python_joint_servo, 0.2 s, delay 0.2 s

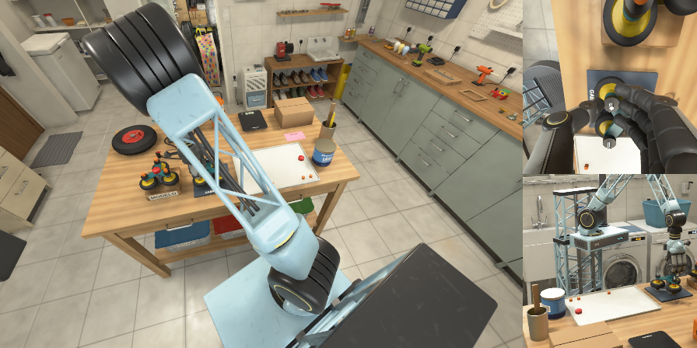R joints -25 35 -26 108 22 42 7, 687 57 996, 0 1 -100, 94 -35 0, 23, tips 0 -21 176, 30 16 176, 0 25 178, -30 19 177. Torso joints 562. Camera 4 160 1710, 54 -37 -76, -56 -83 0
arm.servo_j([-0.439, 0.609, -0.452, 1.891, 0.393, 0.729, 0.115])
arm.gripper.move(0.023)
arm.move_thumb(0.000, -0.021, 0.176)
arm.move_index(0.030, 0.016, 0.176)
arm.move_middle(0.000, 0.025, 0.178)
arm.move_ring(-0.030, 0.019, 0.177)
torso.move(0.562)

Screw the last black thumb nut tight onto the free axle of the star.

arm.servo_j([-0.577, 0.662, -0.636, 1.884, 0.549, 0.781, 0.788])
arm.gripper.move(0.008)
arm.move_thumb(0.000, -0.017, 0.175)
arm.move_index(0.030, 0.017, 0.177)
arm.move_middle(0.000, 0.018, 0.176)
